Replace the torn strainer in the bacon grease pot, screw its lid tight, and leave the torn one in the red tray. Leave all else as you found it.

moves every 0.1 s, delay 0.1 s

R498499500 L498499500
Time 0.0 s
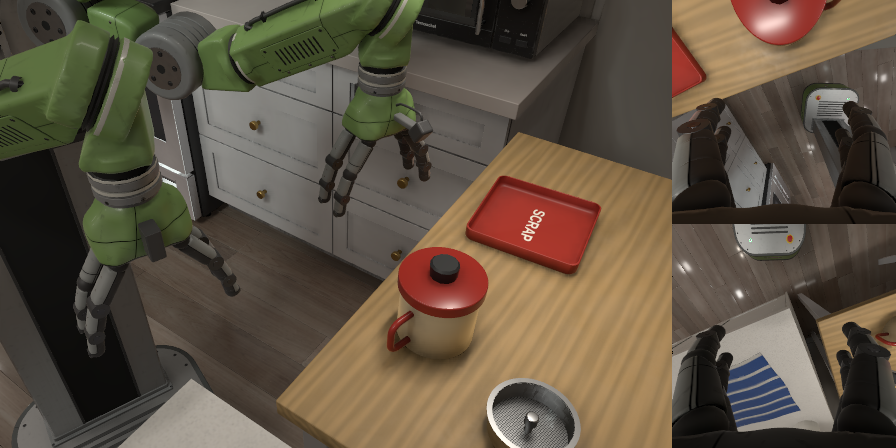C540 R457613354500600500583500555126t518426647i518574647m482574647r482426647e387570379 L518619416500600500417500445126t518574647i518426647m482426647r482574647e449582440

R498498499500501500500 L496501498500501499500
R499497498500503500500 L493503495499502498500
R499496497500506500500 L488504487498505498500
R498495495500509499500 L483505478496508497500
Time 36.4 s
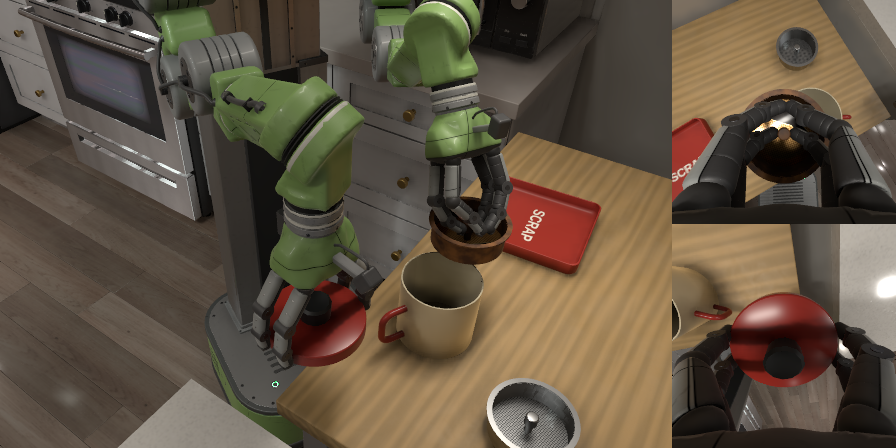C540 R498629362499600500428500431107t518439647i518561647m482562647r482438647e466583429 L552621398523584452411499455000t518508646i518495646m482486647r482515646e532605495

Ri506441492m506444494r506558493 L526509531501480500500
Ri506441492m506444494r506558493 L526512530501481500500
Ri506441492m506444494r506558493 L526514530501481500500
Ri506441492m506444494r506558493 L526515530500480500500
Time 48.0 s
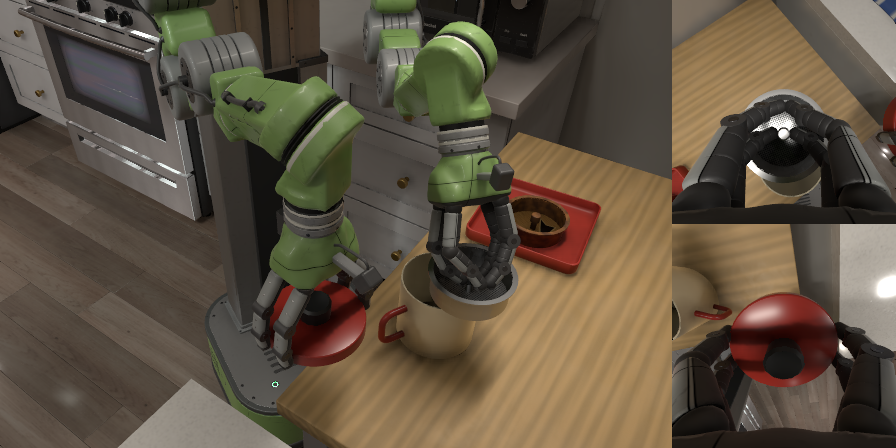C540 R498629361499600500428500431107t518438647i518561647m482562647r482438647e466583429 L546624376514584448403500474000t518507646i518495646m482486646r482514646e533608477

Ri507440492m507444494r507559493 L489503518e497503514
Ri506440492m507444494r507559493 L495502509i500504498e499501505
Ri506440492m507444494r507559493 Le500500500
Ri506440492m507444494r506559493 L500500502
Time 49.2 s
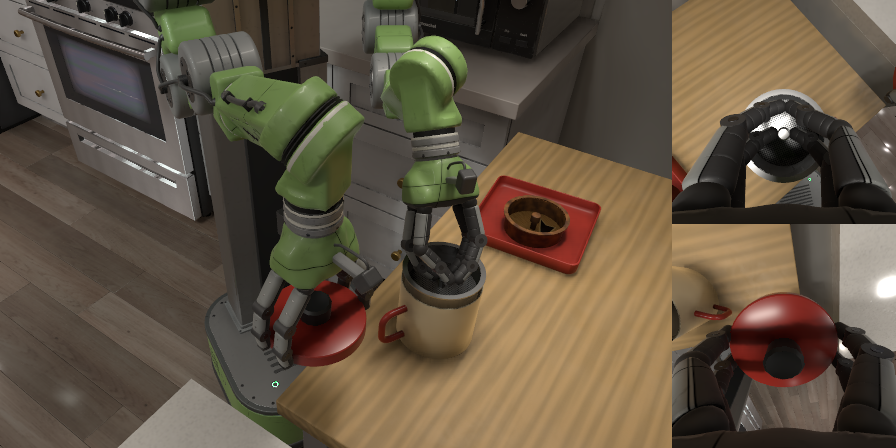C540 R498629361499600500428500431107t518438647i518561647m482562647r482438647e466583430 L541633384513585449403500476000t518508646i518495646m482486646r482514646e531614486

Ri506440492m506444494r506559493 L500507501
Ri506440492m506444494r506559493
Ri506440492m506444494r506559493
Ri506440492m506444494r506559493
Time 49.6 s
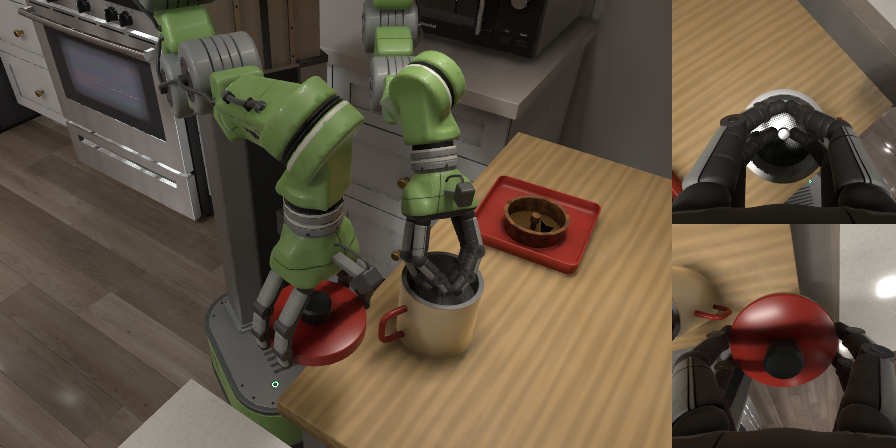C540 R498629362499600500428500431107t518438647i518561647m482562647r482438647e466583430 L541636384513585448403500476000t518507646i518495646m482486646r482514646e531615487

Ri506440492m506444494r506559493
Ri506440492m506444494r506559493
Ri506440492m506444494r506559493 L500499502t500499500i500502499m500504499r500496499
Ri506440492m506444494r506559493 Lt500506500i500493500m500499499r500501499
Ri506440492m506444494r506559493 L500498501t500513500i500485500m500495500r500505500
Ri506440492m506444494r506559493 Lt500515500i500483500m500493500r500506500
Ri506440492m506444494r506559493 L500497501t500510501i500488501r500506501
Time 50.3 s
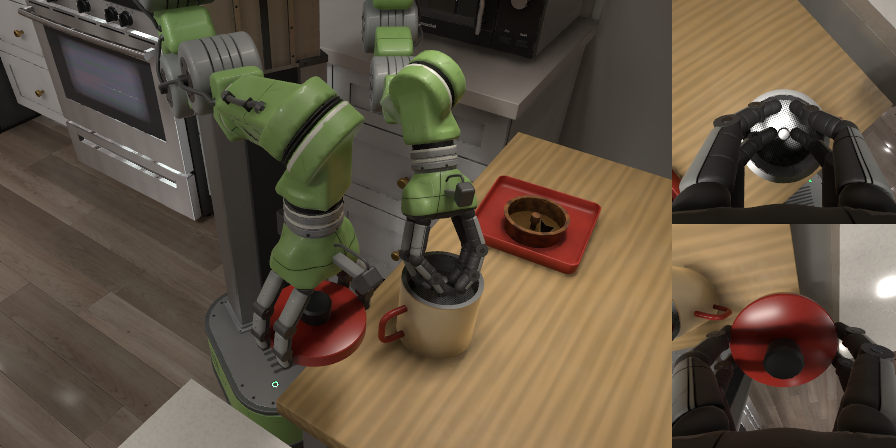C540 R498629361499600500428500431107t518438647i518561647m482562647r482438647e466583430 L541636384513585448403500476019t518519646i518483646m482482646r482518646e531615487

Ri506440492m506444494r506559493 L500495502
Ri506440492m506444494r506559493 L500489502t500500501r500501500
Ri506440492m506444494r506559493 L500482501t500499500
Ri506440492m506444494r506559493 L499477503i500501500
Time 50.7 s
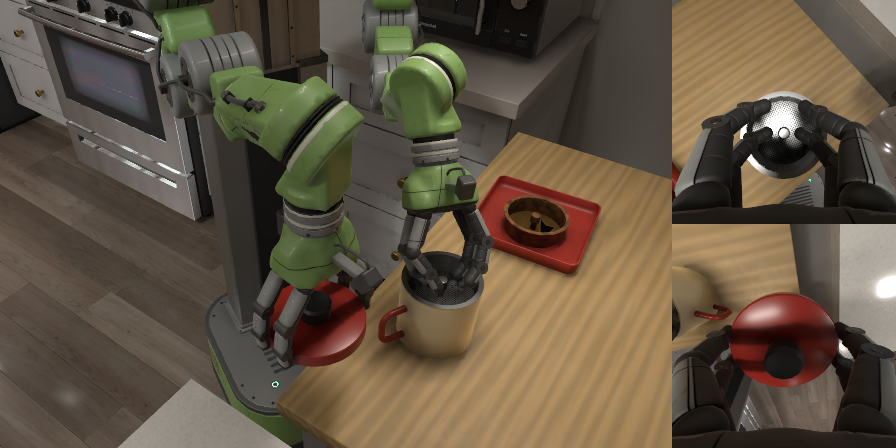C540 R498629361499600500428500431107t518438647i518561647m482562647r482438647e466583430 L541632384513585448403500476028t518522647i518478647m482479646r482521647e531613486

Ri506440492m506444494r506559493 L499474507
Ri506440492m506444494r506559493 L498476511t500499500
Ri506440492m506444494r506559493 L497485513
Ri506440492m506444494r506559493 L497493511
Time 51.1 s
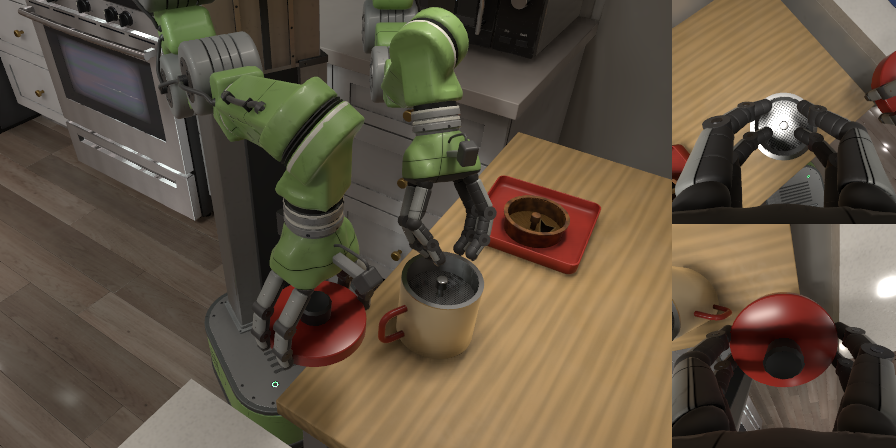C540 R498629361499600500428500431107t518438647i518561647m482562647r482438647e466583430 L540623388513585448403500476026t518521647i518479647m482479646r482521646e531610487

Ri506440492m506444494r506559493
Ri506440492m506444494r506559493
Ri506440492m506444494r506559493
Ri506440492m506444494r506559493
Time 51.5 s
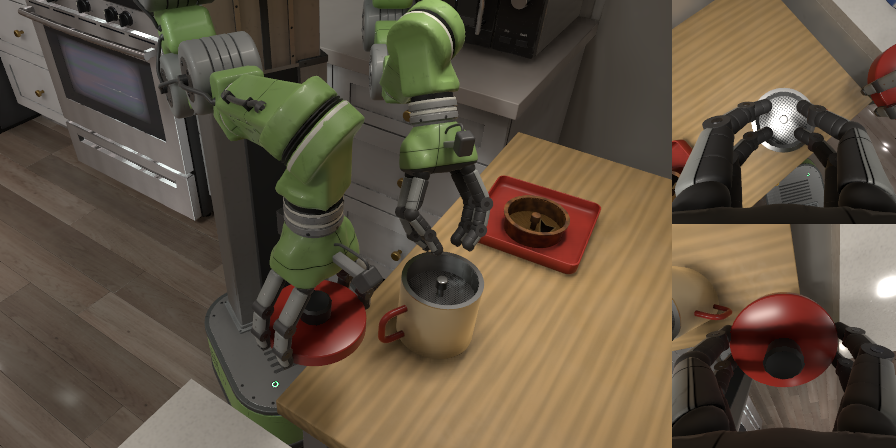C540 R498629361499600500428500431107t518438647i518561647m482562647r482438647e466583430 L540622389513585448403500476026t518521647i518479647m482479646r482521646e531610487

Ri506440492m506444494r506559493
Ri506440492m506444494r506559493 Lt500503500i500497500m500497500r500503500
Ri506440492m506445494r506559493 L499499503499500500500t500508500i500492500m500492500r500509500
Ri506440492m506445494r506559493 L499499505497500499500t500513500i500487500m500487500r500514500
Ri506440492m506444494r506559493 L498500507495500498500t500516500i500483500m500483500r500517500
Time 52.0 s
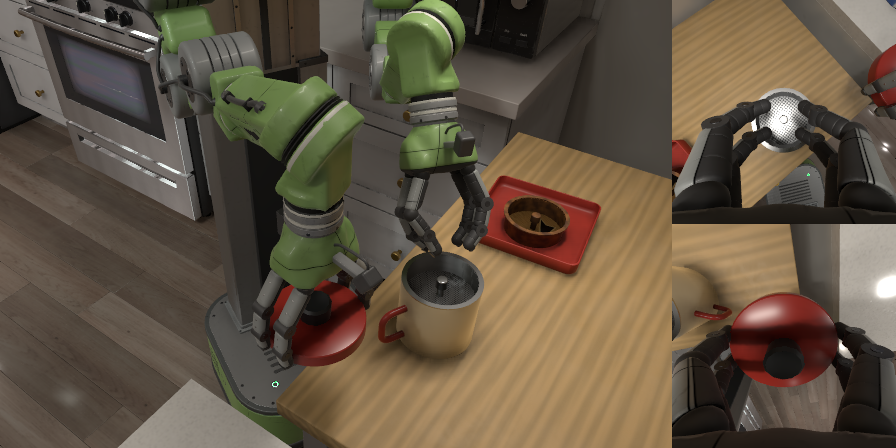C540 R498629361499600500428500431107t518438647i518561647m482562647r482438647e466583430 L539622389513584448403500476032t518524647i518476647m482476646r482523646e530610488

Ri506440492m506444494r506559493 L497500510493499498500t500518500i500482500m500482500r500518500
Ri506440492m506445494r506559493 L497500512491499498500t500518500i500481500m500481500r500519500
Ri506440492m506445494r506560493 L496500514491499497500t500518500i500481500m500481500r500519500
Ri506440492m506445494r506559493 L495499516490499497500t500518500i500481500m500481500r500519500
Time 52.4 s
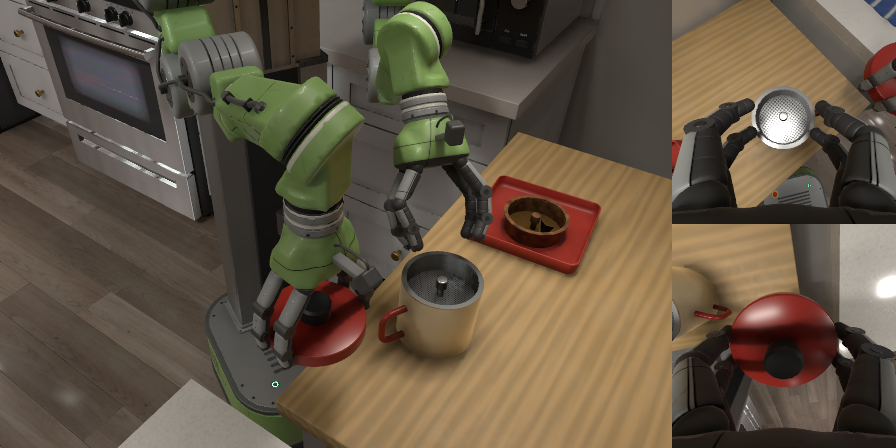C540 R498629361499600500428500431107t518438647i518561647m482562647r482438647e466583429 L538622393516577439403500475079t518548647i518453647m482453647r482547647e529617498

Ri506440492m506444494r506559493 L494499517490499497500t500516500i500481499m500481500r500519500
Ri506440492m506444494r506559493 L494501519490500497500t500515500i500482499m500482500r500518500
Ri506440492m506445494r506560493 L494501520490500497500
Ri506440492m506445494r506560493 L493503521490499497500t500508500
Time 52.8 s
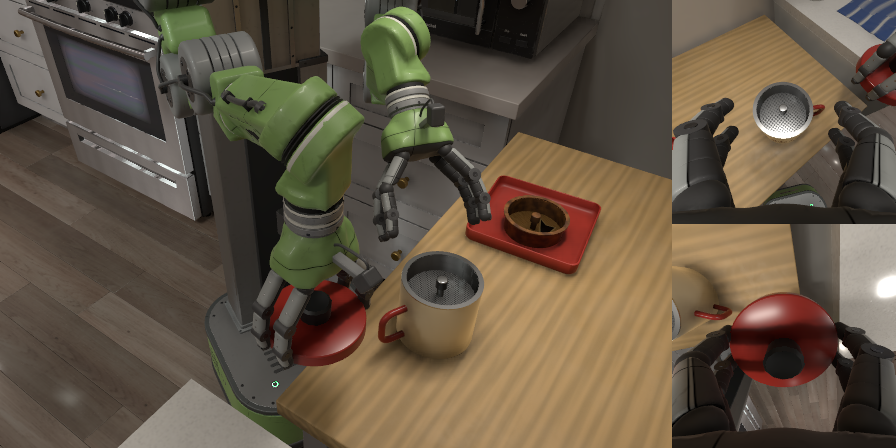C540 R498629361499600500428500431107t518438647i518561647m482562647r482438647e466583429 L536622399520568429403501474118t518567647i518432647m482432647r482568647e529623508

Ri506440492m506445494r506560493 L493505520490499497500t500504499
Ri506440492m506445494r506559493 L494508519490499497500
Ri506440492m506445494r506560493 L495511518490499497500
Ri506440492m506445494r506560493 L496514515490499497500
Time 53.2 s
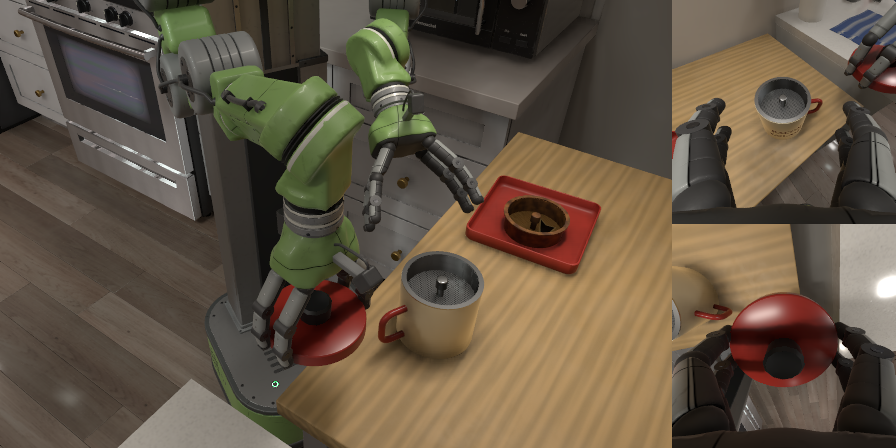C540 R498629362499600500428500431107t518438647i518561647m482562647r482438647e466583429 L534624408523555420404501473126t518574647i518426646m482426647r482574647e530629524

Ri506440492m506445494r506560493 L497517511490499497500
Ri506440492m506445494r506560493 L497519508490499497500
Ri506440492m506445494r506560493 L498520505490500497500
Ri506440492m506445494r506560493 L499521503490500497500
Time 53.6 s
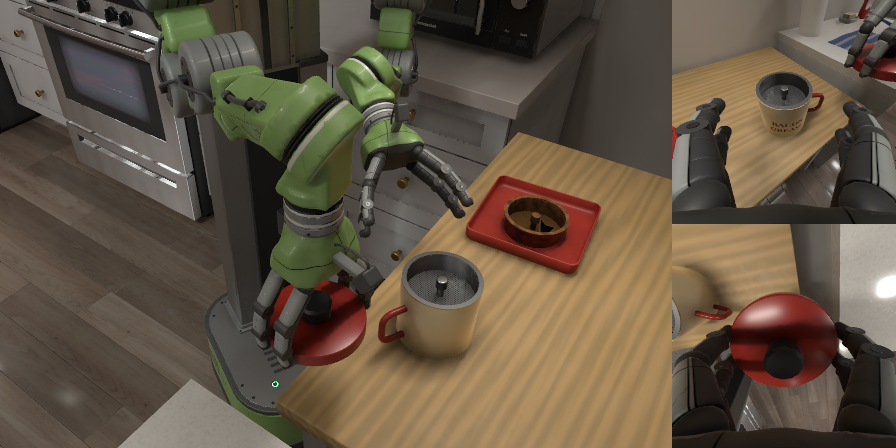C540 R498629362499600500428500431107t518438647i518561647m482562647r482438647e466583429 L532631413527541413404501471126t518574646i518426646m482426647r482574647e534633537

Ri506440492m506445494r506560493 L499521501490499497500
Ri506440492m506445494r506560493 L500520500489499497500
Ri506440492m506445494r506560493 L500518499489499497500
Ri506440492m506445494r506560493 L500516499490499497500
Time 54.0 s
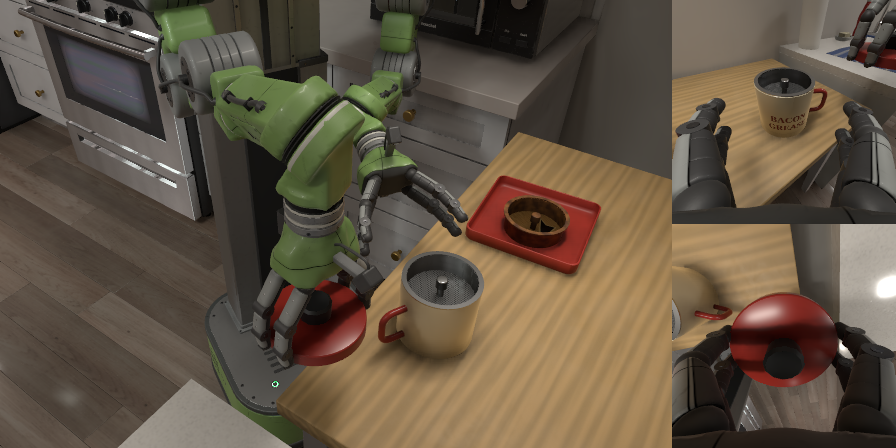C540 R498629362499600500428500431107t518438647i518561647m482562647r482438647e466583429 L532640413529526408405500470126t518574646i518426646m482426647r482574647e536636543

Ri506440492m506445494r506560493 L500514499490499497500
Ri505440492m506445494r506560493 L500511500491500497500
Ri505440492m506445494r505560493 L500509500492500498500
Ri505440492m506445494r505560493 L500506500494500499500
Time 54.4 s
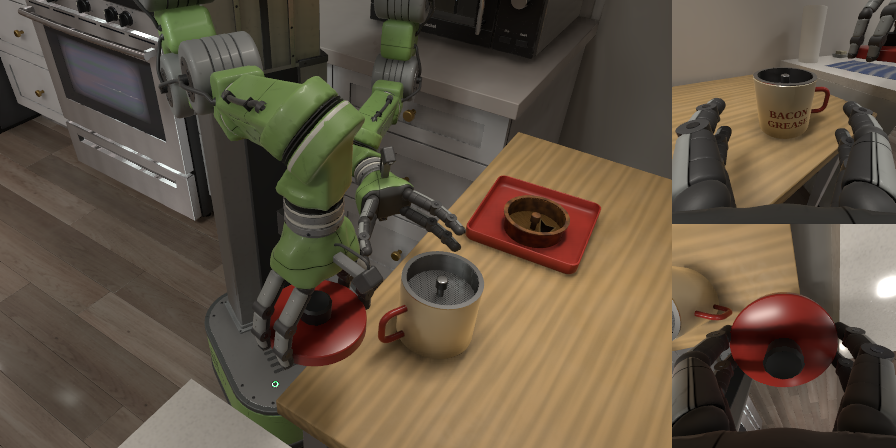C540 R498629361499600500428500431107t518438647i518561647m482562647r482438647e466583429 L532646412530510405405500469126t518574646i518426646m482426647r482574647e537640545

Ri505440492m506445494r505560493 L499504500497500499500
Ri505440492m506445494r505560493 L500502501
Ri505440492m506445494r505560493
Ri505440492m506445494r505560493
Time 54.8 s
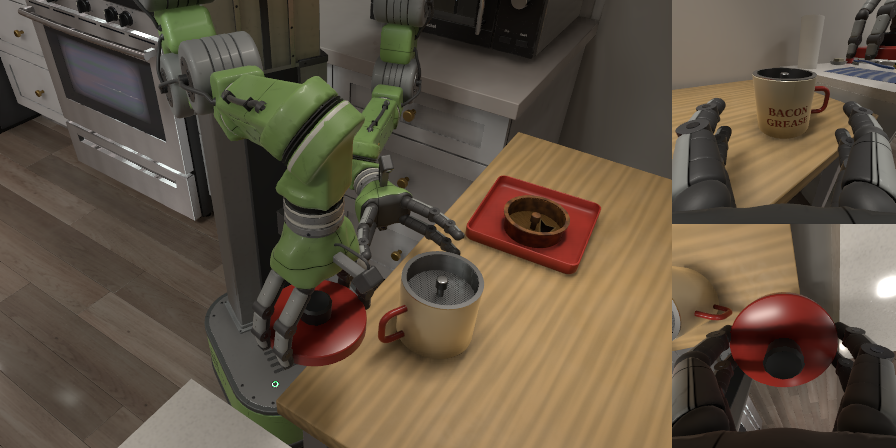C540 R498629361499600500428500431107t518438647i518561647m482562647r482438647e466583429 L532648412531505405405500469126t518574646i518426646m482426647r482574647e537641544

Ri505440492m506445494r505560493
Ri505440492m506445494r505560493 L500500500
Ri505440492m505445494r505560493 L502501499499502500500
Ri505440492m505445494r505560493 L505502497499504500500
Ri505440492m505445494r505560493 L509504493500507500500
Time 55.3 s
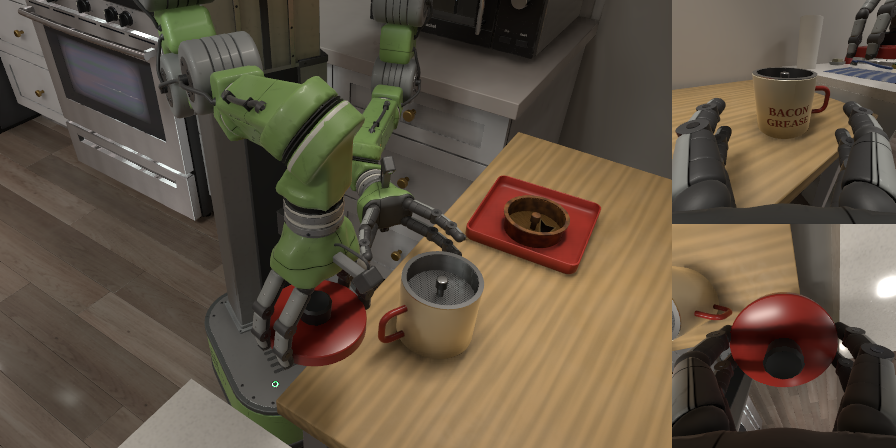C540 R498629361499600500428500431107t518438647i518561647m482562647r482438647e466583429 L533648411529505404404500471126t518574646i518426646m482426647r482574647e537641545

Ri505440492m505445494r505560493 L512505489501510500500
Rt498535499i505440492m505445494r505560493 L513506483500512500500
Ri505440492m505445494r505560493 L512507477500511500500
Ri505440492m505445494r505560493 L509504471499507500500
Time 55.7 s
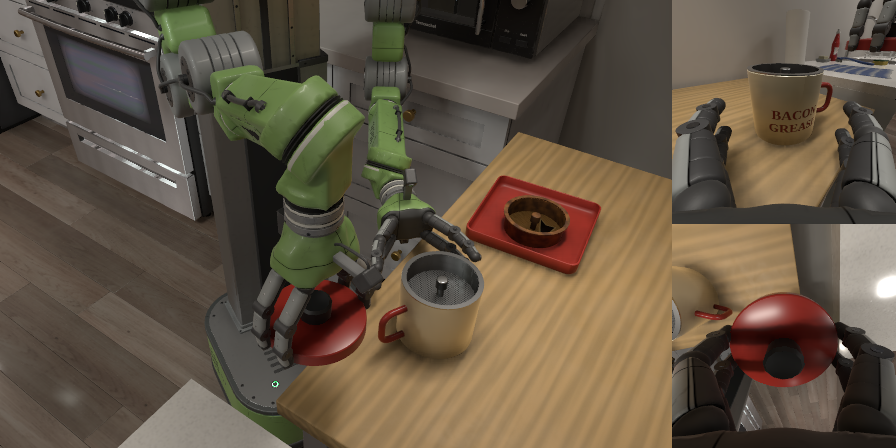C540 R498629362499600500428500431107t518438647i518561647m482562647r482438647e466583429 L538651404514505401401500486126t518574646i518426646m482426647r482574647e531640544

Ri505440492m505445494r505560493 L505503470499504500500
Ri505440492m505445494r505560493 L502502475
Ri505440492m505445494r505560493 L500501484
Ri505440492m505445494r505560493 L500501493
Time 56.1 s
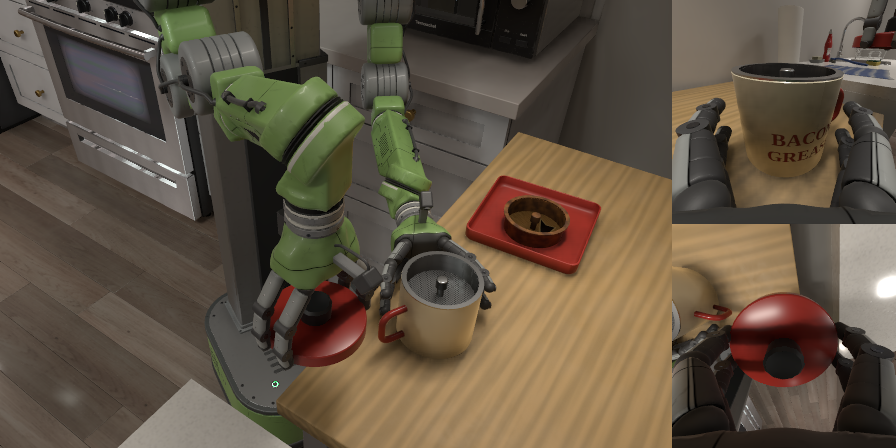C540 R498629361499600500428500431107t518438647i518561647m482562647r482438647e466583429 L540652392509504400400500491126t518574646i518426646m482426647r482574647e530638532

Ri505440492m505445494r505560493
Ri505440492m505445494r505560493
Ri505440492m505445494r505560493
Ri505440492m505445494r505560493
Ri505440492m505445494r505560493
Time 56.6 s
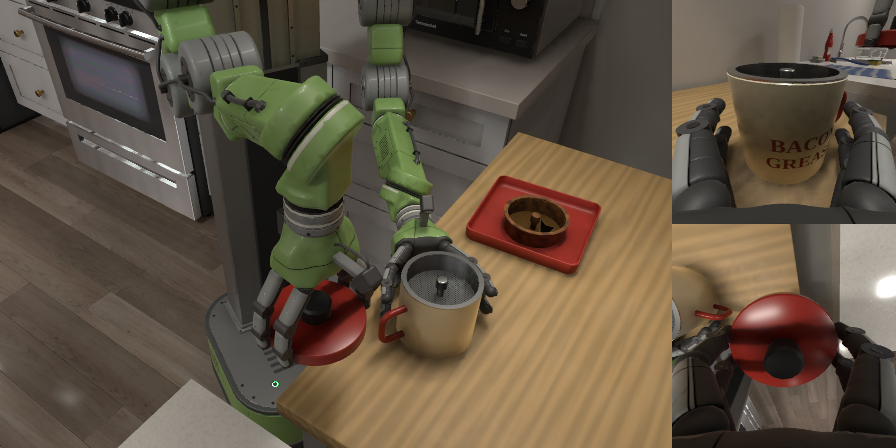C540 R498629362499600500428500431107t518438647i518561647m482562647r482438647e466583429 L540652391509505400400500491126t518574646i518426646m482426647r482574647e530638530

Ri505440492m505445494r505560493 L499500501
Ri505440492m505445494r505560493 L499501501
Ri505440492m505445494r505560493
Ri505440492m505445494r505560493
Ri505440492m505445494r505560493
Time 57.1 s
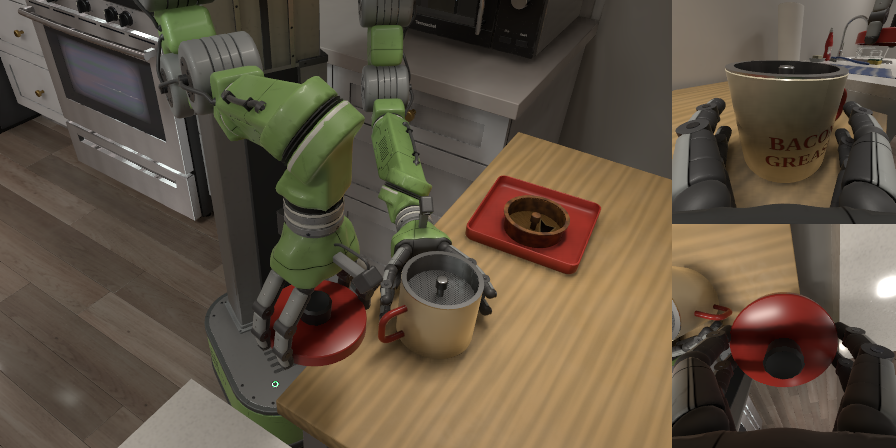C540 R498629362499600500428500431107t518438647i518561647m482562647r482438647e466583429 L540653391509505400400500491126t518574646i518426646m482426647r482574647e530639530

Ri505440492m505445494r505560493
R503499503i505440492m505445494r505560493 L500499499t500494500i500505500m500505499r500495499
R510499508500498500500i505440492m505445494r505560493e505506501 L500499498
R520499514500494500500i505440492m505445494r505560493e510510503 L500499497t500494500i500505500
R531499520500489500500i505440492m505445494r505560493e514508505 L500500498t500496500i500505500m500505500r500496500
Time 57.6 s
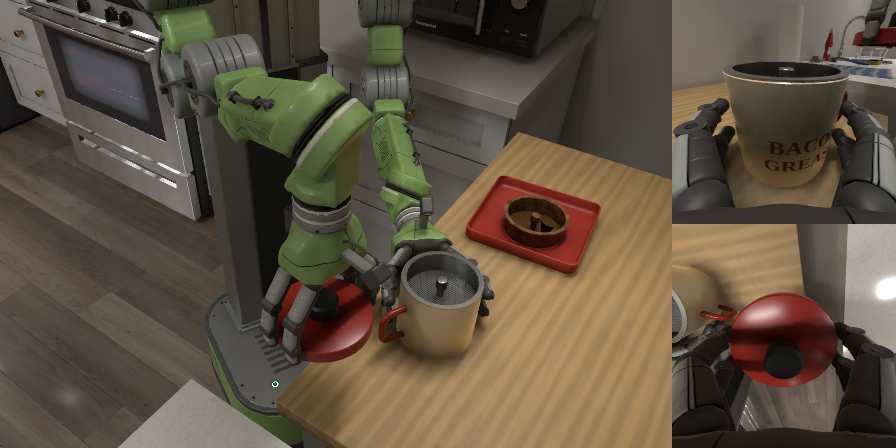C540 R503629364499600500431500428107t518438647i518561647m482562647r482438647e468586430 L540653390509505400400500491120t518568646i518431647m482432646r482568646e530639528

R539498525500486500500i505440492m505445494r505560493e517503508 L500499499t500497500i500505500m500506500r500494500
R543499528500485500500i505440492m505445494r505560493 L500499499t500497500i500505500m500506500
R544499529500484499500i505440492m505445494r505560493 Lt500497500i500504500m500505500r500495500
R544500529500484499500i505440492m505445494r505560493 Lt500497500i500504500m500505500r500495500
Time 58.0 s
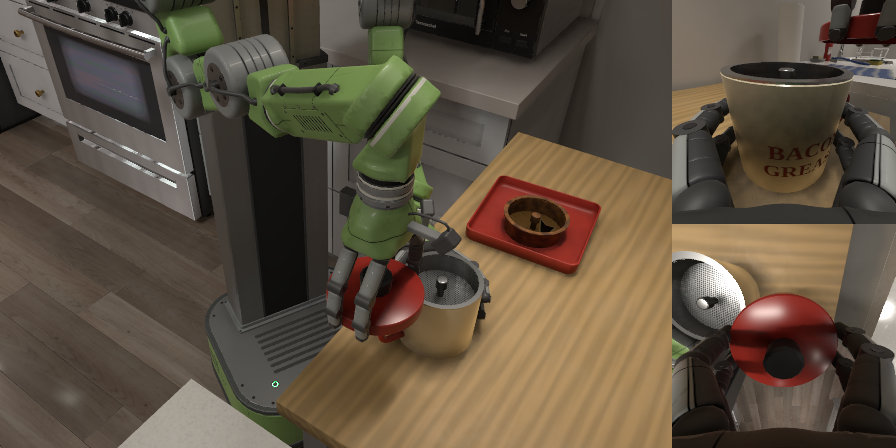C540 R521629375499600500449499414107t518438647i518561647m482562647r482438647e476586435 L540653389509505400400500491110t518564646i518438647m482438646r482563646e530639527

R541502527500485500500i505440492m505445494r505560493 Lt500497500i500504500m500506500r500499500
R537506524501486500500i505440492m505445494r505560493 Lt500497500i500504500m500501500
R529507519501488499500i505440492m505445494r505560493 Lt500495502i500509502m500511502r500488502
R519507513500492499500i505440492m505445494r505560493 Lt500479502i500531500m500532500r500465500
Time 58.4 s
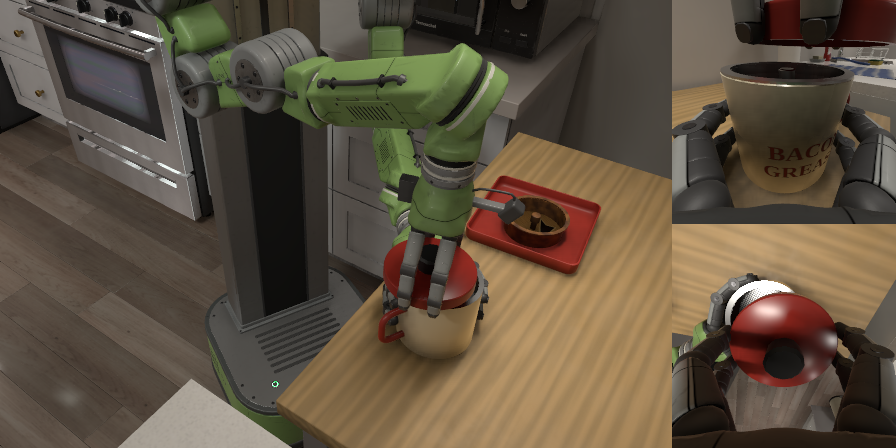C540 R537631385499600501466500406107t518438647i518561647m482562647r482438647e483586437 L540653389509505400400500491106t518562646i518440647m482440646r482563646e530639527

R510504508500496499500i505440492m505445494r505560493 Lt500464500i500550495m500552494r500446494
Ri505440492m505445494r505560493 Lt500460498i500556491m500557490r500440491
Ri505440492m505445494r505560493 L499500500
Ri505440492m505445494r505560493 Lt500462498m500557490r500442491
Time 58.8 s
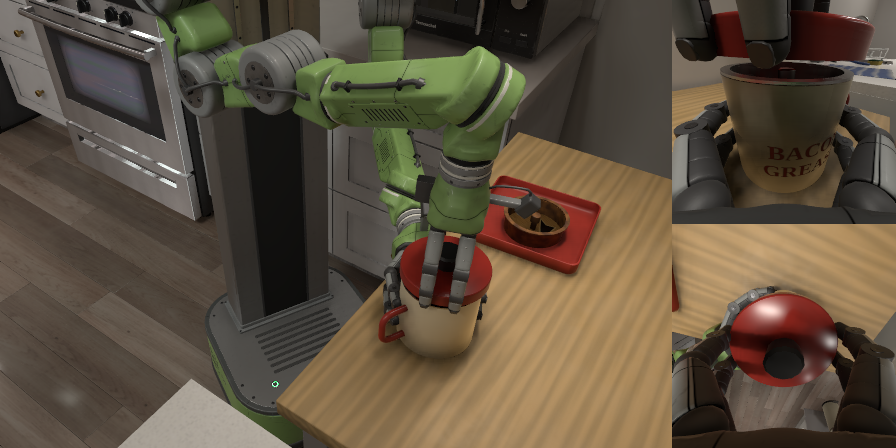C540 R541632387499600500472500404107t518438647i518561647m482562647r482438647e486587438 L540653389509505400400500491102t518560647i518442647m482442647r482560647e530639528

R499500501i505440492m505445494r505560493
R499501501i505440492m505445494r505560493
R498504501i505440492m505445494r505560493
R498506501i505440492m505445494r505560493
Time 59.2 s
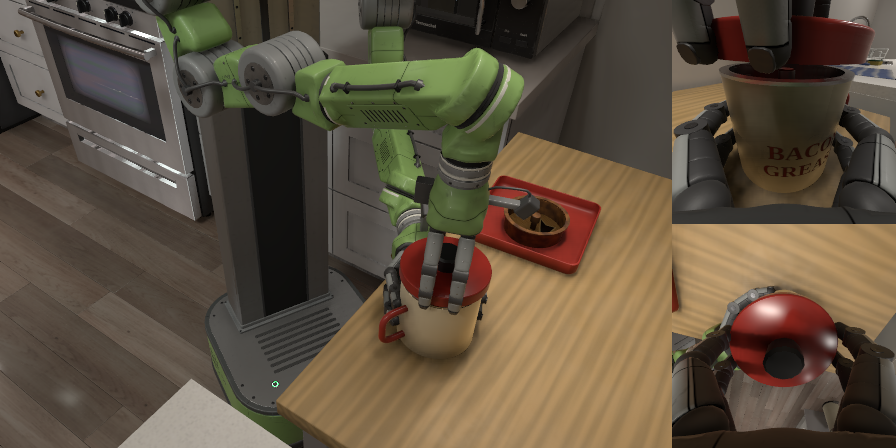C540 R541633387500600500472500404107t518438647i518561647m482562647r482438647e485588438 L540653389509504400400500491102t518560647i518442647m482442647r482560647e530639527

R499506501i505440492m505445494r505560493
R499505501i505440492m505445494r505560493
R499504501i505440492m505445494r505560493
R499503501i505440492m505445494r505560493
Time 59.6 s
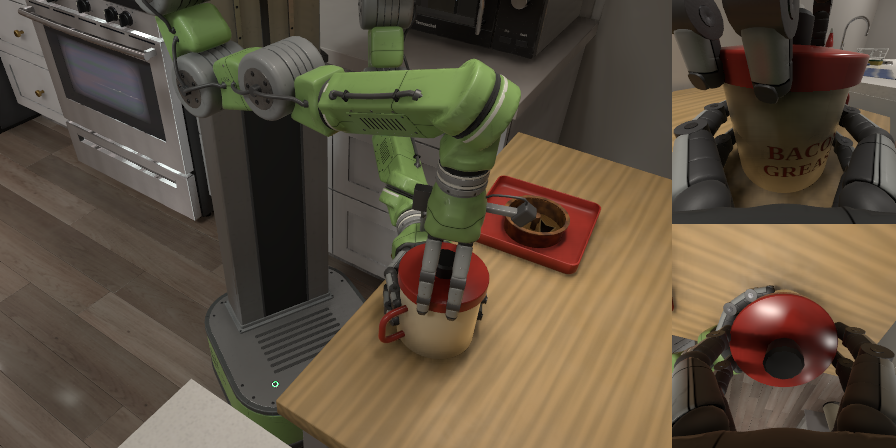C540 R540636387500600500472500404107t518438647i518561647m482562647r482438647e485589438 L540653389509504400400500491102t518560647i518442647m482442647r482560647e530639527

Ri505440492m505445494r505560493
R499502500500500500500i505440492m505445494r505560493
Ri505440492m505445494r505560493
Ri505440492m505445494r505560493
R499501501500504500500i505440492m505445494r505560493
R499501501500511500500i505440492m505445494r505560493 L499500500500499500500
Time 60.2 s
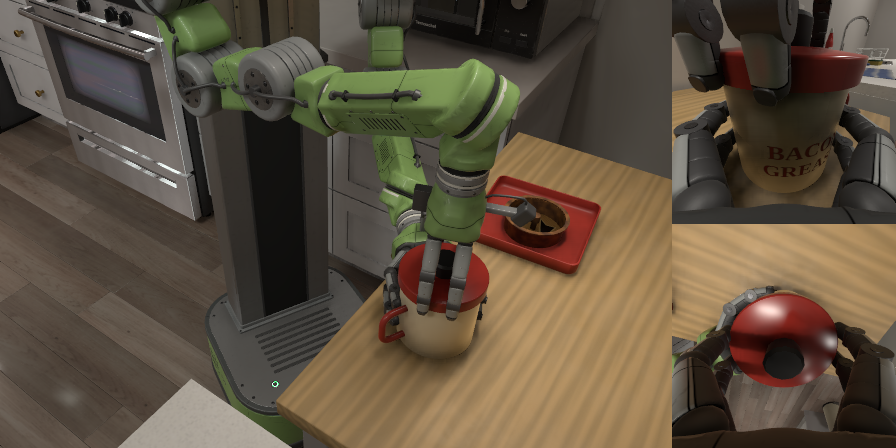C540 R540636387500600500472500404107t518438647i518561647m482562647r482438647e485590438 L540653389509504400400500491102t518560647i518442647m482442647r482560647e530639527

R499501501500521500500i505440492m505445494r505560493 L499500500501498500500
R499501501500530500500i505440492m505445494r505560493 L499500501501497500500
R499501501500539500500i505440492m505445494r505560493 L499500501500496500500
R498501501500547500500i505440492m505445494r505560493 L499500500500495500500
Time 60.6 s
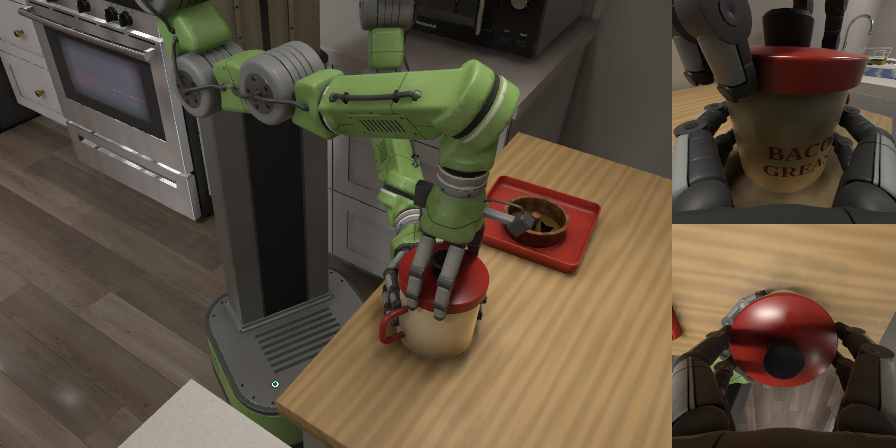C540 R540636387500600500445500416107t518438647i518561647m482562647r482438647e485591438 L540653389511505401401500489102t519560647i518442647m482442647r482560647e530640527

R499501500500552500500i505440492m505445494r505560493 L499500500500495500500
R499501500500553500500i505440492m505445494r505560493e501505498 L499500500500495500500
R498501500500553500500i505440492m505445494r505560493 L499500500500495500500
R498501501500553500500i504440492m505445494r504560493e499501500 L499500500501496500500
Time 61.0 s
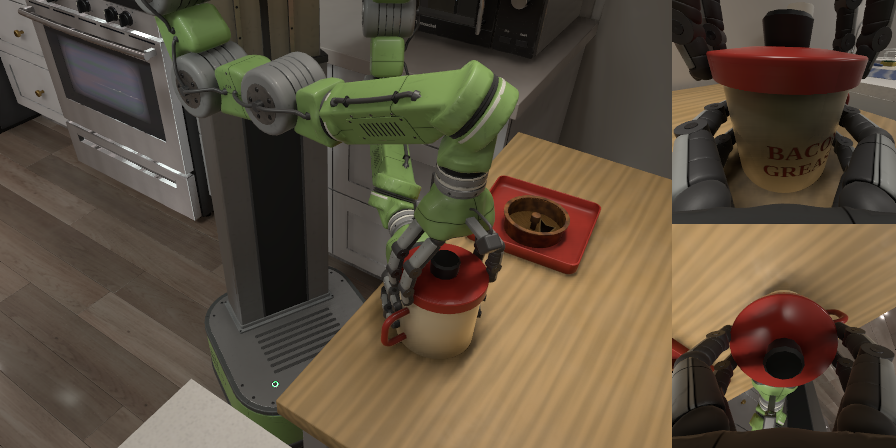C540 R540636387500600500403500476107t518438647i518561647m482562647r482438647e486595437 L540653389517504402402500483102t519560647i518442647m482442647r482560647e530644527

R498501501500553500500i504440492m505445494r504560493 L499500500501496500500
R498501501500552500500i504440491m505445494r504560492e499500500 L499500500500495500500
R498501501500553500500i504440491m505445494r504560492 L498500500500495500500
R498501501500553500500i504440492m505445494r504560493e500499500 L499500500500495500500
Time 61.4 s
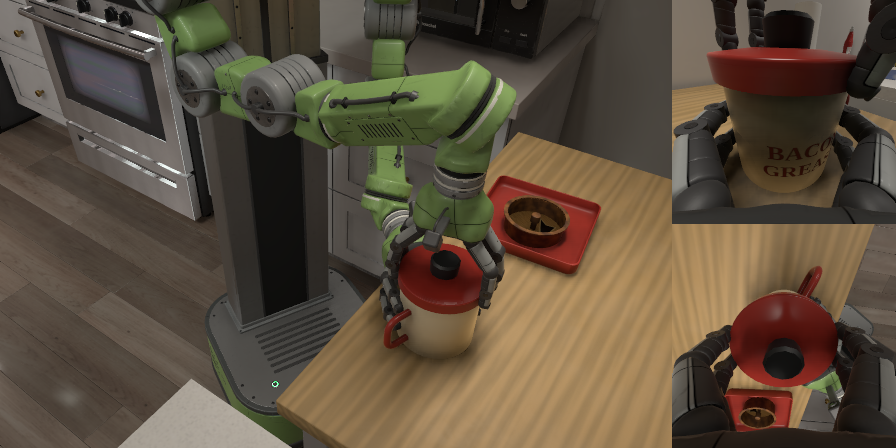C540 R540636387500600500415500552107t518438647i518561647m482561647r482438647e485595438 L540653389523505403403500477102t519560647i518442647m482442647r482560647e530644526

R499501501500553500500i504440492m505445494r504560493 L499500500500495500500
R499501501500553500500i504440491m505445494r504560492e500500500 L499500500500495500500
R499501501500552500500i504440491m505445494r504560492 L499500500501495500500
R499501501500552500500i504440491m505445494r504560492e500500500 L499500500501495500500
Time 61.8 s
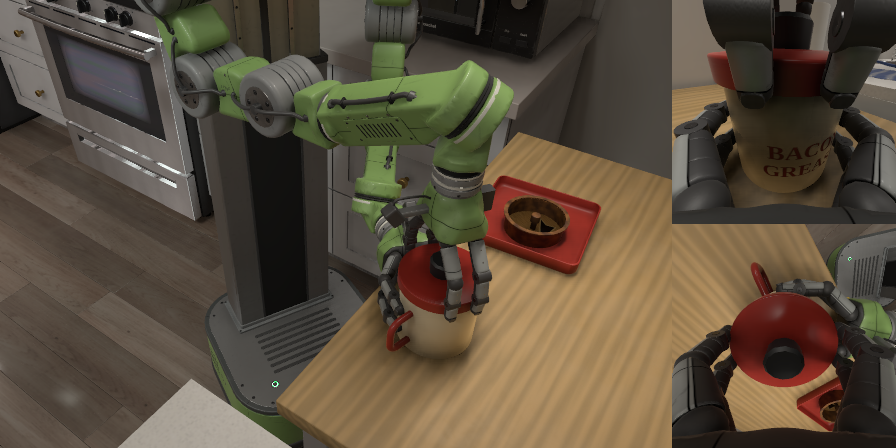C540 R539636388501600500478500598107t518438647i518561647m482562647r482438647e485596438 L540653389529504405404500471102t519560647i518442647m482442647r482560647e530645525

R499501501500553500500i504440492m504445494r504560493 L499500500500495500500
R499501501500553500500i504440492m504445494r504560493e501502500 L499500500500496500500
R500501501500553500500i504440491m504445494r504560492e501498500 L499500500500496500500e499502495
R500501501500553500500i504440491m504445494r504560492e501498500 L499500500500495500500e499503494
